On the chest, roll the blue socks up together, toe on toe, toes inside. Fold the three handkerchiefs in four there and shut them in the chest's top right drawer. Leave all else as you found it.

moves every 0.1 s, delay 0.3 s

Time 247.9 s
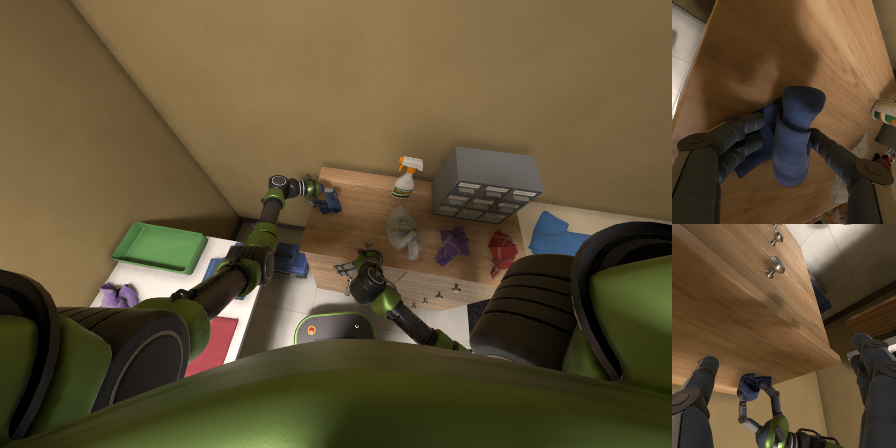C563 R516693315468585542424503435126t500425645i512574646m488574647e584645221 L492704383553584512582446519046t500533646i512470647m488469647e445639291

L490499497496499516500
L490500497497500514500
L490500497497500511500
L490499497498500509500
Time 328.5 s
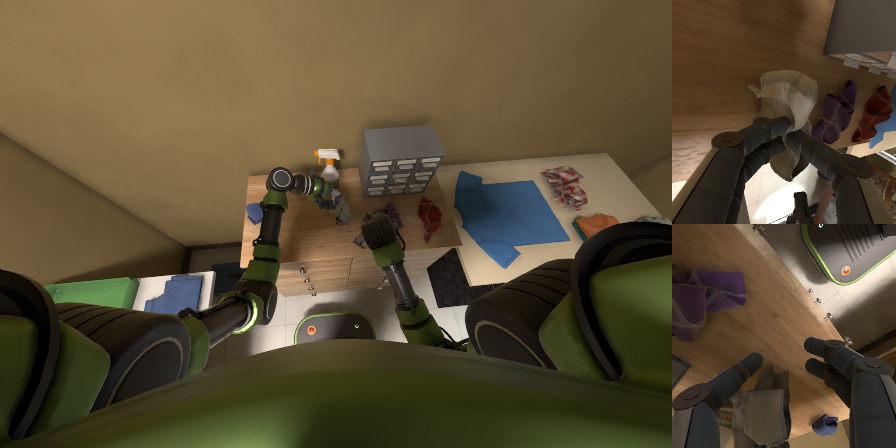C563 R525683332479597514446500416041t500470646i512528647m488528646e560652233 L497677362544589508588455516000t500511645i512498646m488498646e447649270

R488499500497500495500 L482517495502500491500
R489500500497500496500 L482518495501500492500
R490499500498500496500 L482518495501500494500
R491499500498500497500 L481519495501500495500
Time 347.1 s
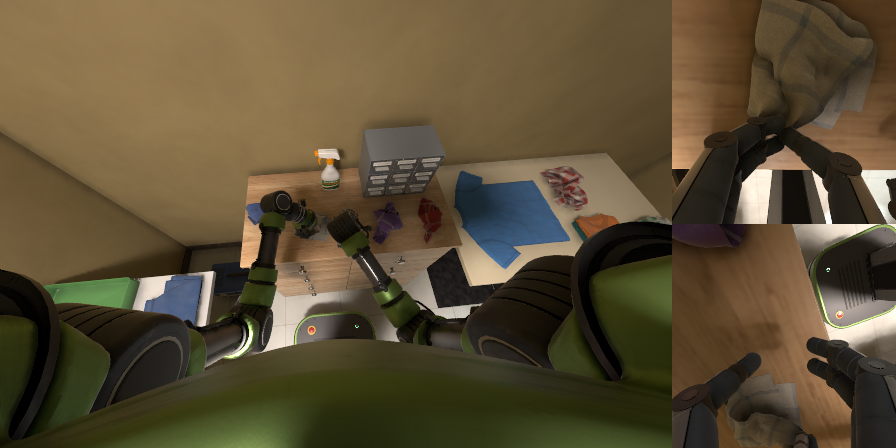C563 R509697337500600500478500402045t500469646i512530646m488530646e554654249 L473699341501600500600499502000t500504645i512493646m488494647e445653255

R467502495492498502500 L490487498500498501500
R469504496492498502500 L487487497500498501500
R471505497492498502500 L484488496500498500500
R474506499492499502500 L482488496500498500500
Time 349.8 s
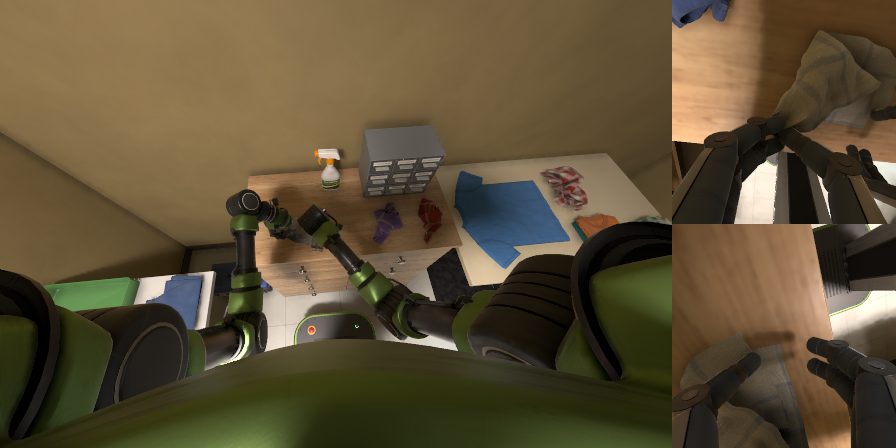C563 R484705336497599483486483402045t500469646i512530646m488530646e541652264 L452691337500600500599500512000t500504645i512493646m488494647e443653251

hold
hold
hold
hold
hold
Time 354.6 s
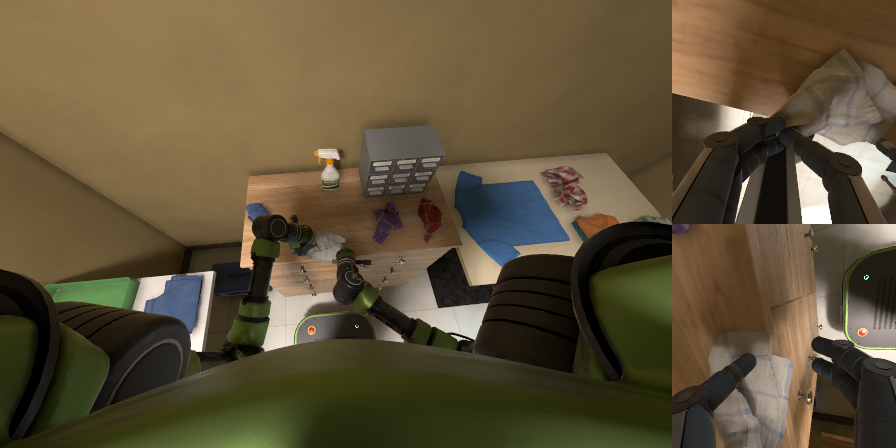C563 R508706316500594534502534406054t500464645i512535646m488535646e579649232 L472693322500600500597500526000t500504645i512493646m488495647e442654234

R497505501522499501500
R497505501521499501500
R498505501520499501500
R498505501519500501500
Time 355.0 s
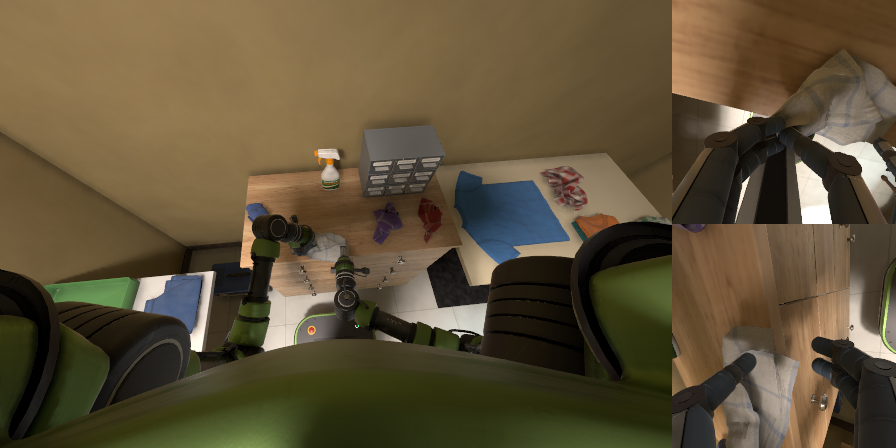C563 R507708316499584554502554416054t500464645i512535646m488535646e583648236 L472693322500600500597500526000t500504645i512493646m488495647e442654234

R498504501518500501500
R498504501517500501500
R499503501512500500500
R499501500
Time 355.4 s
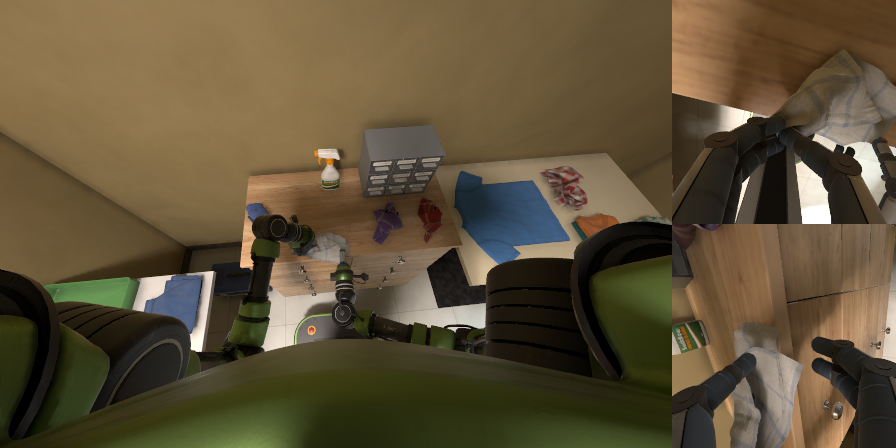C563 R506710317498570571502571430054t500464645i512535646m488535646e582649240 L472693322500600500597500526000t500504645i512493646m488495647e442654234

hold
hold
hold
R498500499t500504500i500496500m500496500
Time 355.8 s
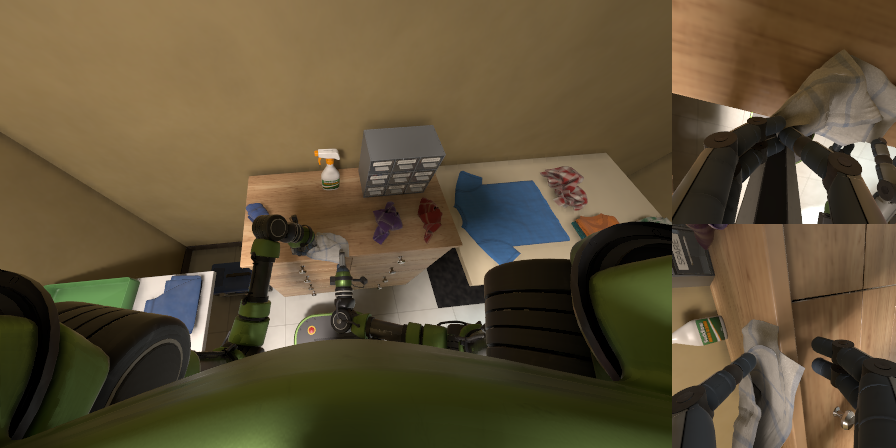C563 R505711318498557582502582443054t500464645i512535646m488535646e579650243 L472693322500600500597500526000t500504645i512493646m488495647e442654234

R495500498t500505500i500495500m500495500
R493500497t500505500i500495500
R491501497t500505500i500495500m500495500
R491501497t500505500i500495500m500495500
R490500497t500505500i500495500m500495500
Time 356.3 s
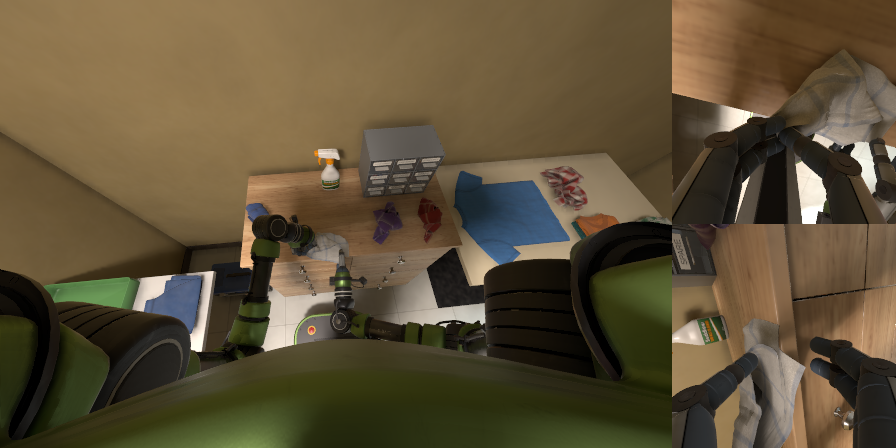C563 R505711318498556583502583444049t500466645i512533647m488532646e578650243 L471693322500600500597500526000t500504645i512493646m488495647e442654234

R491500497t500505500i500495500m500495500
R492500497t500505500i500495500m500496500
Rt500505500i500495500m500496500
Rt500505500i500495500m500496500
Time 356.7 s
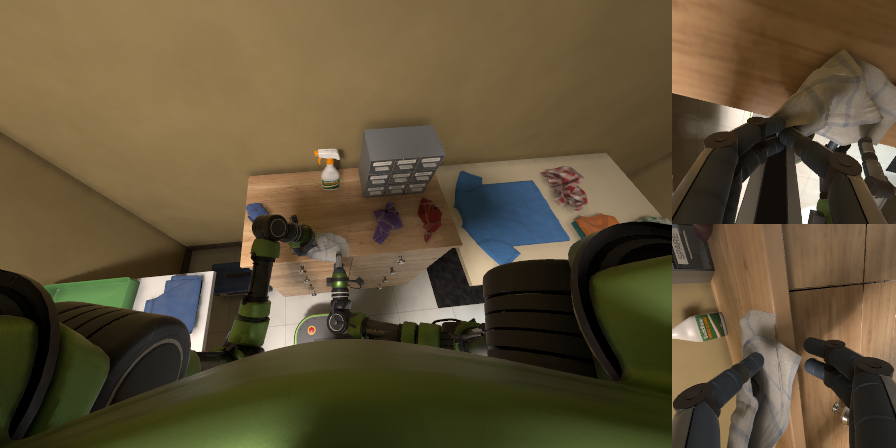C563 R502711318498556583502583444038t500472645i512527646m488527646e576651244 L472693322500600500597500526000t500504645i512493646m488495647e442654234

Rt500505500i500495500m500496500
Rt500505500i500495500m500496500
Rt500505500i500495500m500496500
Rt500505500i500495500m500496500
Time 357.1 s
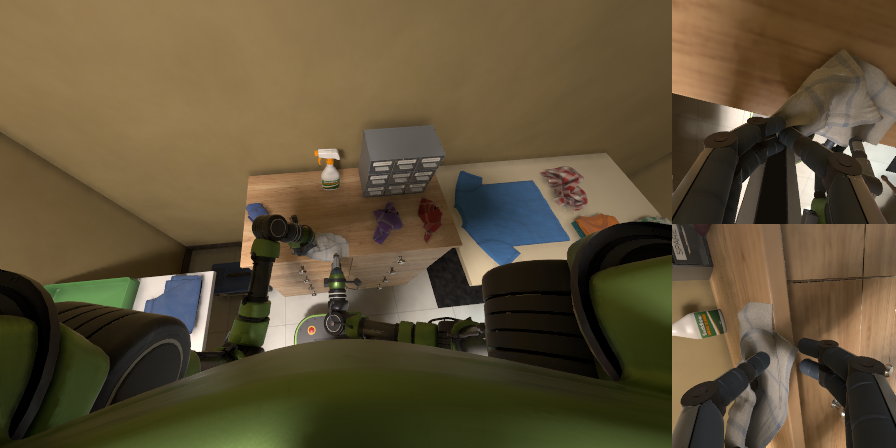C563 R500711317498556583502583444026t500478645i512521646m488522646e574651245 L472693322500600500597500526000t500504645i512493646m488495647e442654234

Rt500505500i500495500m500496500
Rt500505500i500495500m500496500
Rt500505500i500495500m500496500
Rt500505500i500495500m500496500
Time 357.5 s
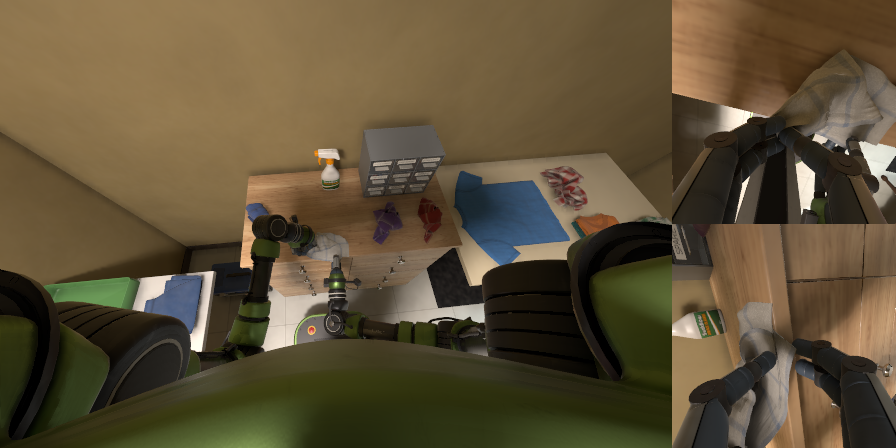C563 R500711317498556583502583444015t500484645i512515647m488517646e574651245 L472693322500600500597500526000t500504645i512493646m488495647e442654234

Rt500505500i500495500m500496500
Rt500505500i500495500m500496500
Rt500505500i500495500m500495500
Rt500506500i500495500m500495500
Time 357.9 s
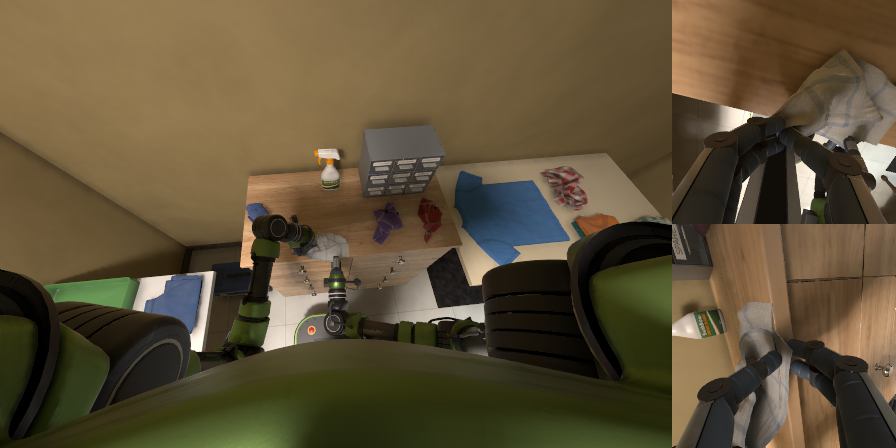C563 R500711317498556583502583444004t500490646i512510647m488513646e574651245 L472693322500600500597500526000t500504645i512493646m488495647e442654234

Rt500502499i500494499m500495500
Ri500494499m500495500
Rm500494500
Rm500494499
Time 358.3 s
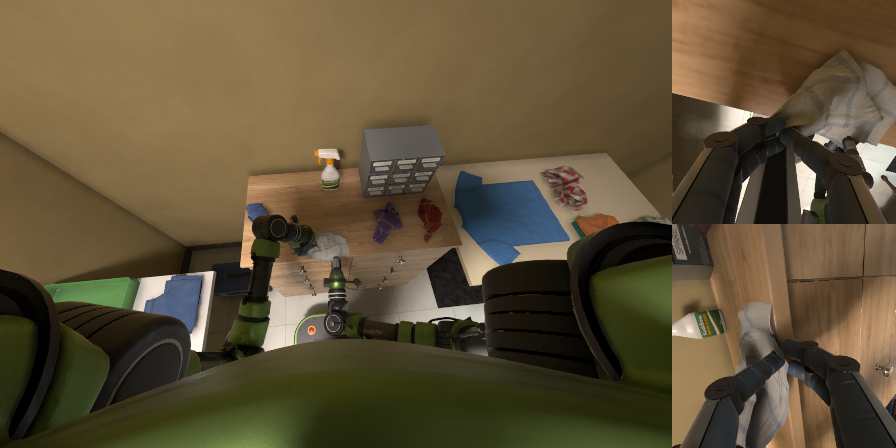C563 R500711317498556583502583444000t500493647i512506647m488508647e574651245 L472693322500600500597500526000t500504645i512493646m488495647e442654234

Rt500508497i500495498m500495498
Rt500516492i500488494m500490494
Rt500523487i500483490m500485491
Rt500524486i500482490m500484491
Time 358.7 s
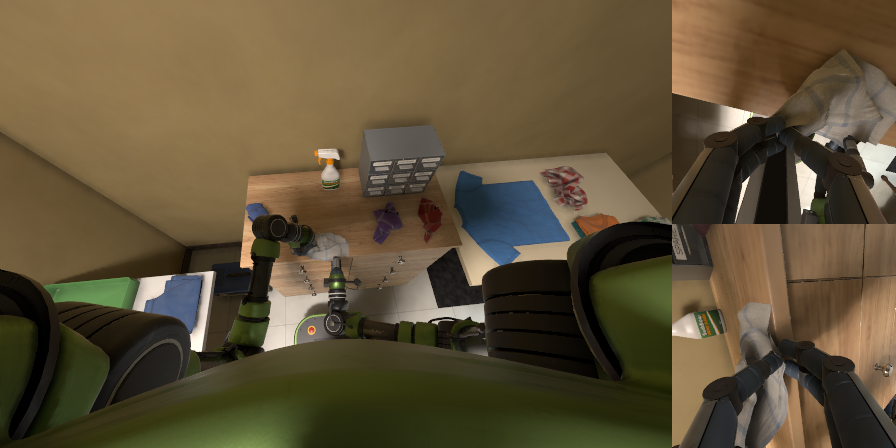C563 R500711317498556583502583444000t500491647i512503648m488505648e574651245 L472693322500600500597500526000t500504645i512493646m488495647e442654234

Rt500523487
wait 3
R503492503 L498495501500498497500
R506483506499500500500 L495490502501497495500
R509474510 L493485503502495493500
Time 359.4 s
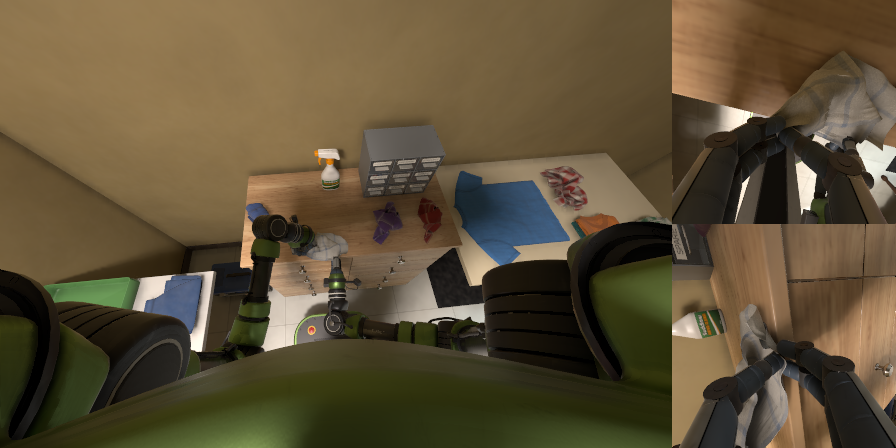C563 R500711317498556583502583444000t500493646i512502647m488504646e574651245 L472693322500600500597500526000t500504645i512493646m488495647e442654234

R511469512499500500500 L492483504503495492500
R511467513499500500500 L492481505504495491500
R511465514499500500500 L492479506504494490500
R510464515499500500500 L492478507504494490500
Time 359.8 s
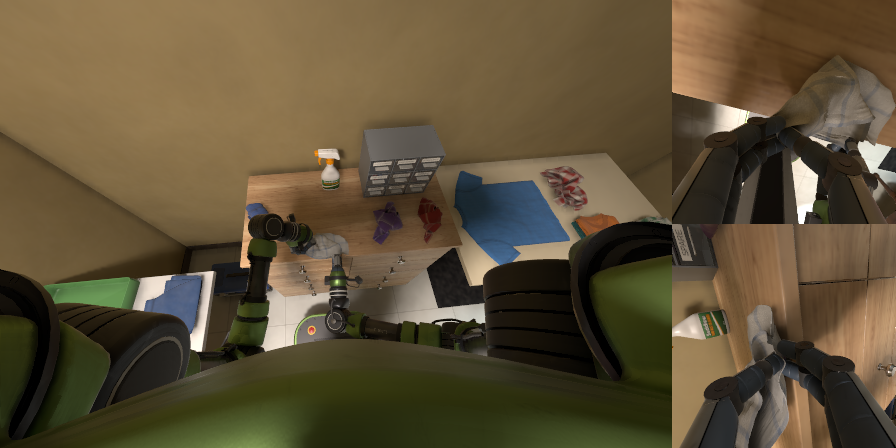C563 R501707319498557582502582443000t500494645i512502647m488503646e577651243 L471691323504600501596496528000t500504645i512493646m488495647e443654233

R509463516 L491477508504494490500
R508462518499500500500 L491476509504494489500
R507461519 L491475510505494489500
R506460519 L491473511505495488500
